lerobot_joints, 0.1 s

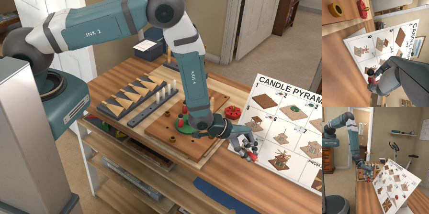R joints 65 66 102 -45 -51, 306 -560 101, -23 -61 -76, 89 -44 9, 8, tips 15 31 124, 15 63 125, 7 44 63. Torso joints 810. Base. Camera -418 -545 843, 72 30 -63, 38 -92 -1
{"j1.pos": 64.7, "j2.pos": 66.0, "j3.pos": 102.1, "j4.pos": -44.8, "j5.pos": -50.9, "grip.pos": 8, "thumb_x.pos": 15.3, "thumb_y.pos": 30.9, "thumb_z.pos": 123.8, "index_x.pos": 15.2, "index_y.pos": 63.1, "index_z.pos": 125.3, "middle_x.pos": 6.7, "middle_y.pos": 44.4, "middle_z.pos": 63.0, "t1.pos": 810.2, "forward.pos": 0.0, "left.pos": 0.0, "turn_left.pos": 0.0}

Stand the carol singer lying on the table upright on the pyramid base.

{"j1.pos": 64.4, "j2.pos": 61.7, "j3.pos": 106.4, "j4.pos": -44.3, "j5.pos": -41.1, "grip.pos": 0, "thumb_x.pos": 15.3, "thumb_y.pos": 39.1, "thumb_z.pos": 121.9, "index_x.pos": 16.2, "index_y.pos": 54.8, "index_z.pos": 123.1, "middle_x.pos": 6.7, "middle_y.pos": 44.5, "middle_z.pos": 63.0, "t1.pos": 810.2, "forward.pos": 0.0, "left.pos": 0.0, "turn_left.pos": 0.0}
